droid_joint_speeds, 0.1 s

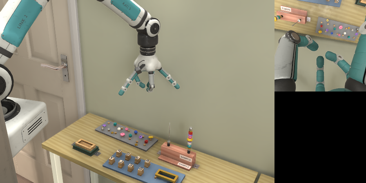R joints 37 33 96 0 52 -67, 515 -338 283, 0 0 -100, 86 51 0, 23, tips 0 -20 133, 113 -37 129, 12 16 132, -12 16 132, -113 -37 129. Torso joints 814. Base. Camera -585 -613 832, 86 25 -44, 28 -96 0

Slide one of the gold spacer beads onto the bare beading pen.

[-0.01, -0.04, 0.06, 0.00, -0.02, 0.10, 0.85, 0.000, 0.000, 0.000, 0.000, 0.000, 0.000, 0.000, 0.000, 0.000, 0.000, 0.000, 0.000, 0.000, 0.000, 0.000, 0.000, 0.000, 0.000, 0.00]
